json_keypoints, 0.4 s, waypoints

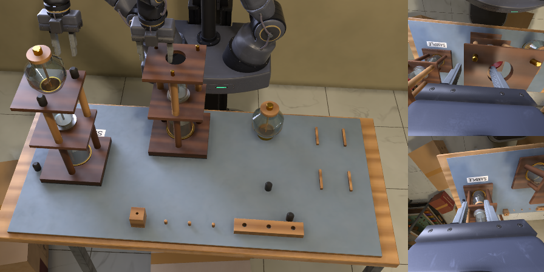R 315 -399 319, 26 0 -97, 0 100 0, 38. L 361 -122 359, 0 -1 -100, 0 100 -1, 67. Base. Camera 1317 86 1280, -60 -5 -80, -7 100 0
{"right": {"points": [283.9, -399.6, 434.8, 314.8, -428.3, 318.7, 314.9, -370.4, 318.9]}, "left": {"points": [360.9, -121.4, 478.7, 361.5, -78.5, 358.4, 361.2, -165.9, 359.0]}, "base": [0.0, 0.0, 0.000]}

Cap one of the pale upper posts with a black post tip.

{"right": {"points": [284.1, -399.7, 434.8, 314.9, -428.4, 318.8, 315.0, -370.5, 318.9]}, "left": {"points": [360.1, -118.7, 509.7, 360.9, -76.0, 389.3, 360.6, -163.4, 390.0]}, "base": [-0.1, -0.1, 0.000]}
